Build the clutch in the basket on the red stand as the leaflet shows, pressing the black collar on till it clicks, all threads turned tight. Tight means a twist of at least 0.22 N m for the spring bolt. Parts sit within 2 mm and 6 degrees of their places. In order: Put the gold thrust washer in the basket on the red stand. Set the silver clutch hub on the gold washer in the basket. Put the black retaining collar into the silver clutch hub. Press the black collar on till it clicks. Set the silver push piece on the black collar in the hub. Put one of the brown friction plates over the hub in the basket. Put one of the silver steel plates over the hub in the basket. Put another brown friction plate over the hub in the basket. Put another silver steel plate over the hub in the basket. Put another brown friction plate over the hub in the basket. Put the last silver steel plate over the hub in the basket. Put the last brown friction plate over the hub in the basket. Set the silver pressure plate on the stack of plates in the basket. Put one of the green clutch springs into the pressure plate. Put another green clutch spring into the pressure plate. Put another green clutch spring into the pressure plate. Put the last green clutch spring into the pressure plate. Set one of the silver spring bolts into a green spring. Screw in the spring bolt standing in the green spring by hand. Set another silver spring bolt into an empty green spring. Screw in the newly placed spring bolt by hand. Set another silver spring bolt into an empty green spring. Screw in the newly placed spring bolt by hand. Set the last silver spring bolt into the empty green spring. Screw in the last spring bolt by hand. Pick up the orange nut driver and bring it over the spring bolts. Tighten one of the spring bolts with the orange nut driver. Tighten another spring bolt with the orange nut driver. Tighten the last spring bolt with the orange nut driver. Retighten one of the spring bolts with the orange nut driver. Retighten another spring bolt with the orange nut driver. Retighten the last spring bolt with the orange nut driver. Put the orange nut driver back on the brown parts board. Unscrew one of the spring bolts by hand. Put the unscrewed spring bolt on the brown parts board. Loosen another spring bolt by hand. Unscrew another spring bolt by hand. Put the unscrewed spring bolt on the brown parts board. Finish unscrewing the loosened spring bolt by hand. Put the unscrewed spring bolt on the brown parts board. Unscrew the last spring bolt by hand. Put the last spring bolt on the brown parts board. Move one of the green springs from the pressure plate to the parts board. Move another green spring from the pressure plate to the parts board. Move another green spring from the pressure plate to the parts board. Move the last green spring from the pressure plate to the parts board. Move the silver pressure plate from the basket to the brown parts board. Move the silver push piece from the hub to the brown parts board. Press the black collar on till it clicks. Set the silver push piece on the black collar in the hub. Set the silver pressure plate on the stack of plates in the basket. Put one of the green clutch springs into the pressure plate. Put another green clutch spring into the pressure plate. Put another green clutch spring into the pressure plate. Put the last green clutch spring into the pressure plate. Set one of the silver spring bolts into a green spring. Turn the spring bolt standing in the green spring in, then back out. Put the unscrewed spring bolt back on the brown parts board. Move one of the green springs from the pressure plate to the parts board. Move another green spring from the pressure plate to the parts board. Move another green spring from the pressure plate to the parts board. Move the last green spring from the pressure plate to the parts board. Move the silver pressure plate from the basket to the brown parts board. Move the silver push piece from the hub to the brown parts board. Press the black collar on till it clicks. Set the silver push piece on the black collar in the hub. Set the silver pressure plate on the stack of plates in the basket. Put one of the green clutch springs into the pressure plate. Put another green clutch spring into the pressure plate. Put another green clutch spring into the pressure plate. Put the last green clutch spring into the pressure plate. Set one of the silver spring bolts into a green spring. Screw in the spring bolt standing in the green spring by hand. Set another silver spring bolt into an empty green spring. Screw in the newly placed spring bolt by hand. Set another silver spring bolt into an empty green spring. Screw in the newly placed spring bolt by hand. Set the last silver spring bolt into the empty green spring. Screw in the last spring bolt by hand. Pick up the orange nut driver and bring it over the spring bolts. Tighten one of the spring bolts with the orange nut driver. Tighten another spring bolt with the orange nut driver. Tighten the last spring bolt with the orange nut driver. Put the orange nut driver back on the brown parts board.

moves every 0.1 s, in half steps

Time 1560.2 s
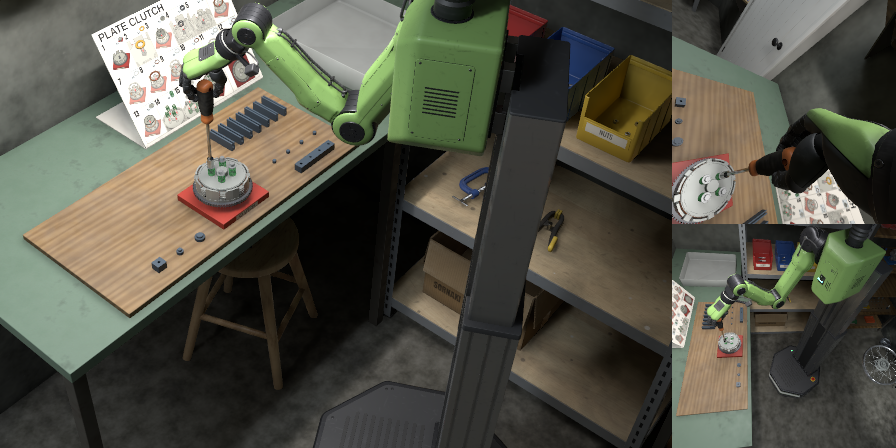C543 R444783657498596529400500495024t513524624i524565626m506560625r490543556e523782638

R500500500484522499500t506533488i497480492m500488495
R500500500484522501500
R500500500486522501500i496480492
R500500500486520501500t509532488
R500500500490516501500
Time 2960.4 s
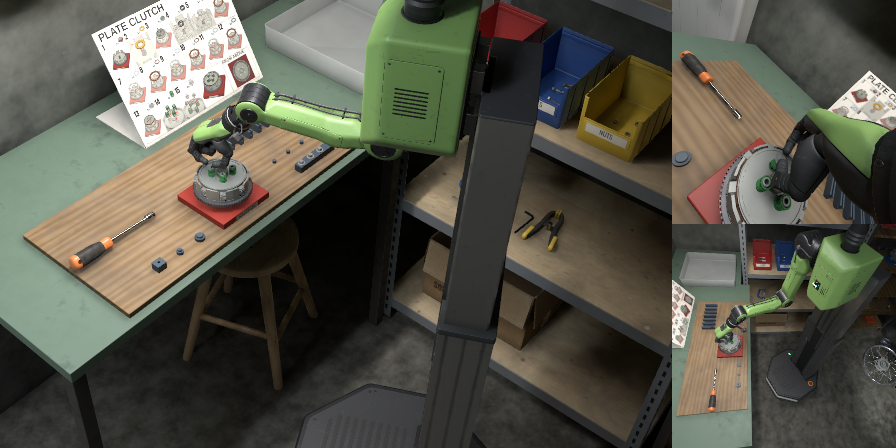C543 R445833657500600500408500539002t520534606i519558608m507544570r490542562e540789635

Rt500508497i501490497
Rt498507498
hold
Rt498507497i502493497
Rt498507496
Rt497508496i502492496
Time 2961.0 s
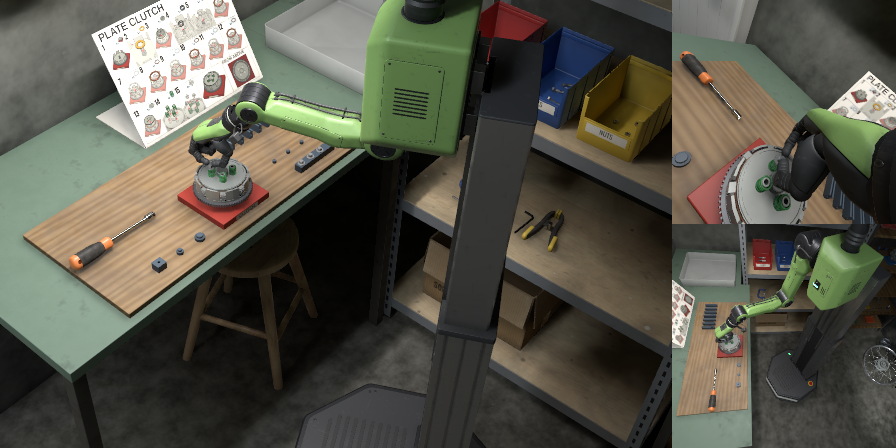C543 R445833657500600500408500539000t518535607i520556609m507544570r490542562e540789635

Ri502492496
Rt498509496
Rt499509497i501492497
hold
Rt496501500i502499500
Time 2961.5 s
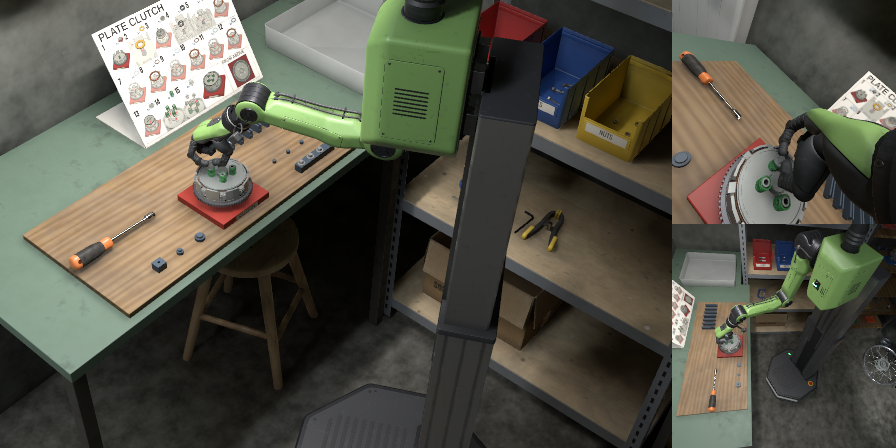C543 R445833657500600500408500539000t513536607i524554609m507544570r490542562e540789635

Rt495499499i503502499
Rt496498499i503503499
Rt500497499i501504500
Rt506497499i496505500
Rt510497500i492504500
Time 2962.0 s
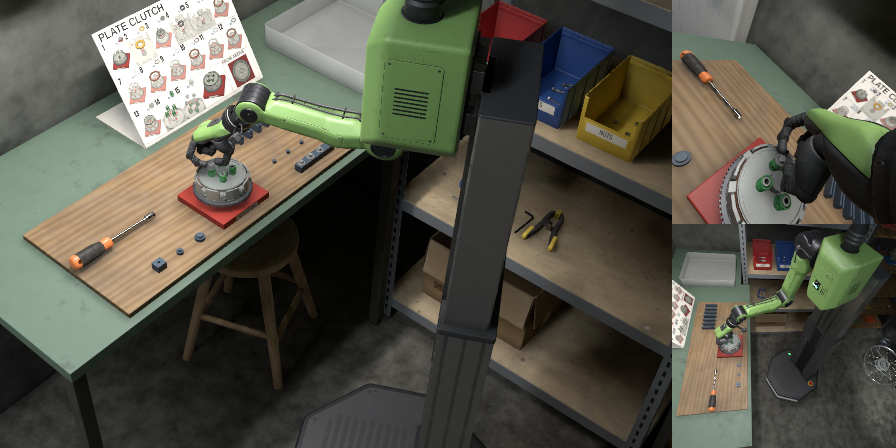C543 R445833657500600500408500539002t511534605i526558608m507544570r490542562e540789635

Rt510498500i492503500
Rt505500500i495498500
Rt502504499i499494499
Rt500508498i501490497
Rt498508498i501491497
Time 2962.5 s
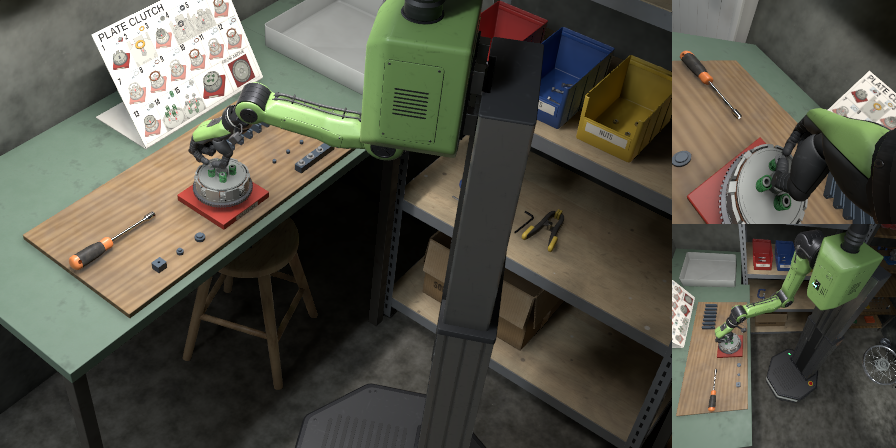C543 R445833657500600500408500539001t520534605i519556608m507544570r490542562e540789635

hold
hold
Rt498507496i502492496
hold
Rt498508496i503492496
Rt498509497
